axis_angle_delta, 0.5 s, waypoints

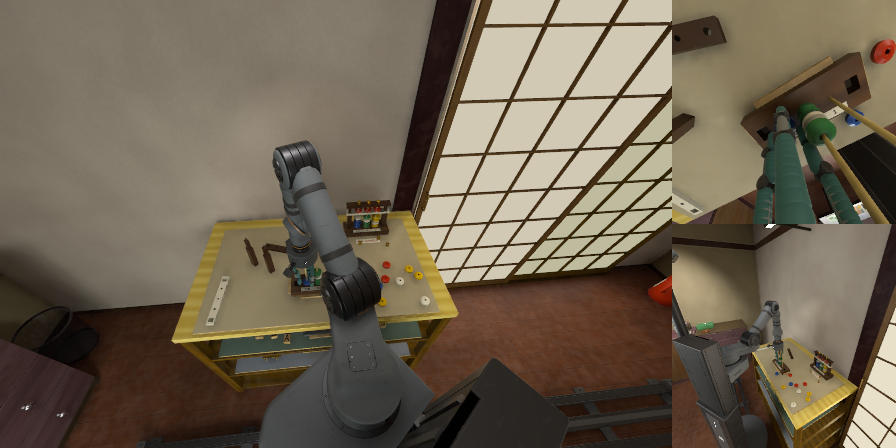R 470 -138 58, 0 0 -100, -40 -92 0, 40. Base. Camera 2 116 866, 54 -46 -70, -65 -76 0

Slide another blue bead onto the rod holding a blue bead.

position: -1.0 -1.1 17.7; rotation: 0.19 -0.56 0.81 0.4
base: 0.0 0.0 0.0
